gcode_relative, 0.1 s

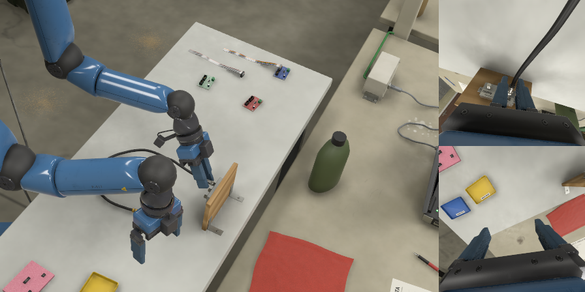R 605 -120 206, 6 0 -100, 31 95 2, 94. L 583 209 58, 49 -15 -86, 3 99 -15, 20. Base. Camera 961 -959 1517, -20 65 -73, 90 41 12

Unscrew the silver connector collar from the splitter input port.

T2 G91 G1 X0.5 Y0.4 Z-0.1 A9.4 B-0.2 C0.0 S19.8
